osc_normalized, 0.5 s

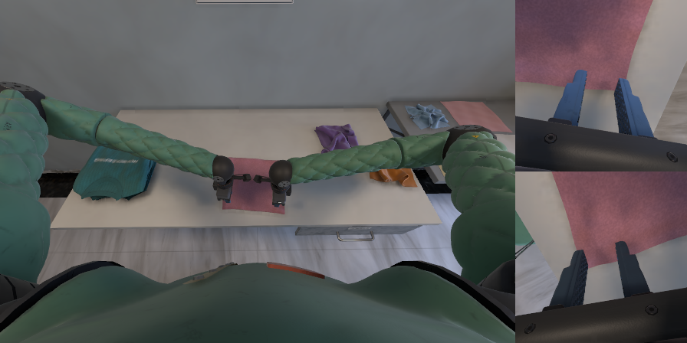R 463 -81 859, 0 0 -100, 100 -7 0, 31. L 482 123 859, 0 0 -100, -100 8 0, 31. Base. Head 0 56. Camera 133 1 1578, 55 0 -83, 0 -100 0

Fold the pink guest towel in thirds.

[-0.007, -0.005, -0.155, 0.000, 0.000, 0.000, 0.44, -0.002, -0.001, -0.158, 0.000, 0.000, 0.000, 0.44, 0.000, 0.000, 0.000, 0.000, 0.000]
